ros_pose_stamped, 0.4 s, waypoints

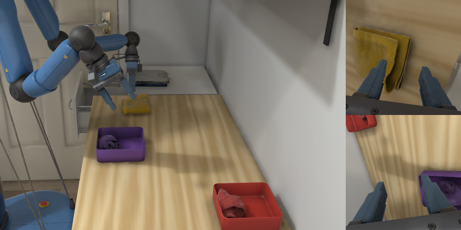R 467 -405 1057, 50 -1 -87, -87 1 -50, 59. L 518 213 844, -1 -35 -94, 2 94 -35, 56. Base. Camera 453 -1630 1590, 13 89 -43, 99 -12 3
right_pose: {position: {x: 0.4668, y: -0.4051, z: 1.0567}, orientation: {x: -0.678, y: 0.688, z: -0.186, w: 0.181}}
right_gripper: {position: 0.0591}
left_pose: {position: {x: 0.5183, y: 0.2126, z: 0.8439}, orientation: {x: -0.009, y: -0.984, z: 0.176, w: 0.004}}
left_gripper: {position: 0.0556}
base: {forward: 0.0000, left: 0.0000, turn_left: 0.000}

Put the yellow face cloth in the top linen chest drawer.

right_pose: {position: {x: 0.4670, y: -0.4051, z: 1.0566}, orientation: {x: -0.678, y: 0.688, z: -0.186, w: 0.181}}
left_pose: {position: {x: 0.5177, y: 0.2091, z: 0.8416}, orientation: {x: -0.009, y: -0.985, z: 0.174, w: 0.004}}
